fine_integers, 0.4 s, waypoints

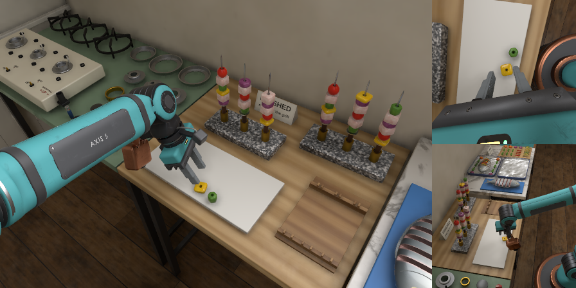R 516 -16 79, 11 -34 -93, -95 -30 0, 40. Camera 120 -371 737, 55 41 -73, 54 -84 -6
51578,-1565,7860,23297,-17157,4373,4015

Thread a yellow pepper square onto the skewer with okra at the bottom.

51338,-1666,5838,23185,-17254,4306,4015
